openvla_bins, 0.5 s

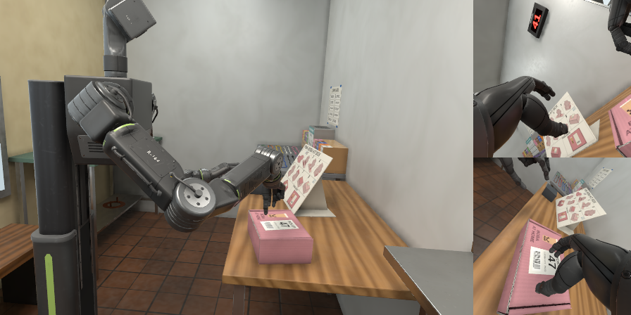R 102 159 1025, -3 98 21, 33 -18 92, 61, tips 12 3 104, 20 76 105, 5 76 105, -8 34 55, -18 32 50. L 6 83 1207, 77 45 45, -53 84 8, 56, tips 12 -5 104, 20 -74 106, 6 -74 105, -8 -33 56, -18 -33 50. Base. Camera 503, 4 -98 -19

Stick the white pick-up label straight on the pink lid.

119 114 73 128 128 128 196 128 128 128 128 128 128 128 128 128 128 128 128 128 128 128 128 128 127 128 128 128 195 128 128 128 128 128 128 128 128 128 128 128 128 128 128 128 128 128 128
